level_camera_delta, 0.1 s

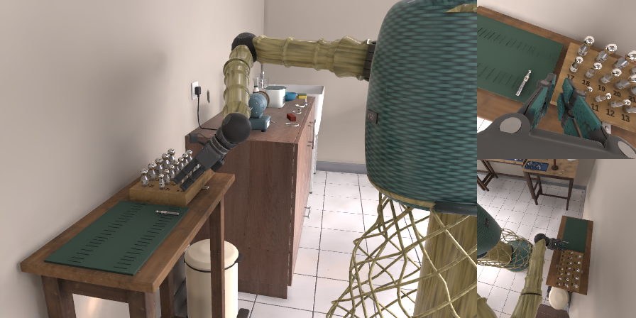R -166 426 1101, -69 72 7, 15 5 99, 16. Camera 510, 0 31 95, 100 0 0

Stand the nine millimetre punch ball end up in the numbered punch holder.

R487503487497501481499
